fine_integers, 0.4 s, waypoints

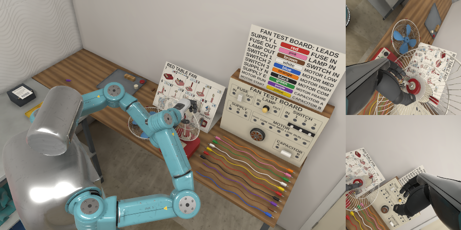R 548 -87 470, 53 1 -85, 76 45 47, 34, tips 15 23 125, 21 71 125, 4 71 126. L 604 72 267, 95 30 1, 11 -39 92, 56, tips 15 -11 125, 21 -82 126, 4 -83 125. Base. Camera 32 -704 1281, 40 58 -71, 83 -56 2
54839,-8677,46961,13858,22549,4062,3373,1531,2256,12462,2135,7124,12517,364,7134,12565,60389,7184,26748,13960,12499,17194,5646,1507,-1108,12463,2124,-8239,12560,402,-8268,12532,0,0,0

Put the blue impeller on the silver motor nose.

54836,-8678,46965,13860,22548,4062,3403,1540,2251,12466,2134,7124,12515,366,7133,12569,55324,6797,25942,12048,14078,17047,5654,1491,-1117,12463,2131,-8242,12559,398,-8282,12535,1,-3,-2
